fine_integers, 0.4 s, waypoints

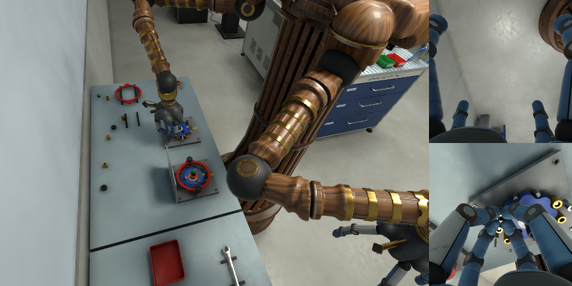R 494 -139 908, 0 0 -100, -100 -7 0, 9, tips 0 -13 179, 14 1 178, 0 15 179, -15 0 178. L 212 687 1110, 0 0 -100, 50 -87 0, 195, tips 0 110 179, 110 0 179, 0 -110 179, -110 0 179. Base. Camera 744 600 1763, -37 -53 -77, -87 48 9
49362,-13870,90769,22978,-21404,-4,901,0,-1343,17874,1415,51,17840,-44,1518,17860,-1455,2,17833,21156,68700,111046,-30351,-8070,-18,19540,0,10975,17883,10979,0,17881,0,-10981,17880,-10979,2,17881,0,0,0

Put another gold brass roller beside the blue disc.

49335,-13952,90158,22935,-21462,1,1036,0,-1464,17896,1544,61,17854,-29,1649,17873,-1575,13,17843,21156,68716,111037,-30348,-8070,-26,19540,0,10975,17883,10978,0,17881,0,-10982,17879,-10982,2,17880,9,11,4
